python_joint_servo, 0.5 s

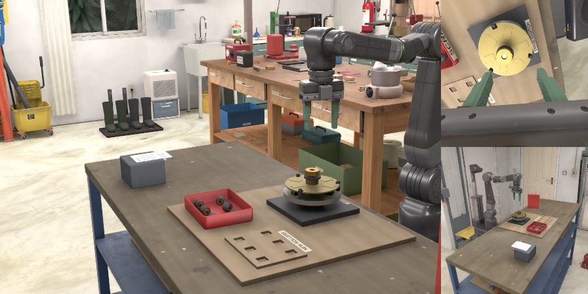R joints -13 8 71 0 101 113, 441 22 1335, 0 1 -100, -98 18 1, 66. Torso joints 527. Base. Camera 1196 1336 1705, -32 -91 -27, -94 34 -3
arm.servo_j([-0.223, 0.145, 1.236, 0.009, 1.763, 1.974])
arm.gripper.move(0.066)
torso.move(0.527)
base.move(0.000, 0.000, 0.000)

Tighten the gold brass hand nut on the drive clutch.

finish()
